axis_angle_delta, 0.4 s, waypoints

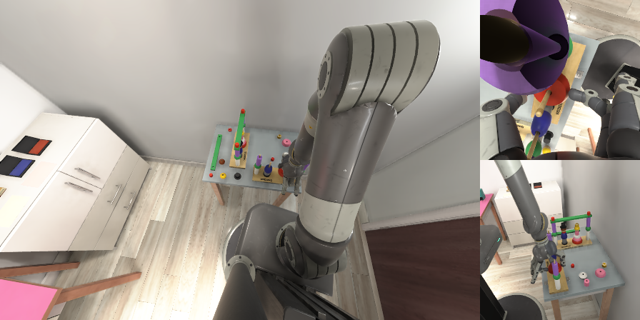R 402 49 90, 11 -1 -99, -92 -38 -10, 67, tips 0 -65 176, 30 107 171, 0 25 160, -30 95 176. Camera 2 176 870, 46 15 -88, 31 -95 0

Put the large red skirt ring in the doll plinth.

position: 0.0 0.3 -1.2; rotation: -0.91 -0.34 -0.24 9.9; gripper: 5.2; thumb: 0.0 0.9 0.1; index: 0.0 0.0 0.0; middle: 0.0 -0.9 -0.4; ring: 0.0 0.0 0.0
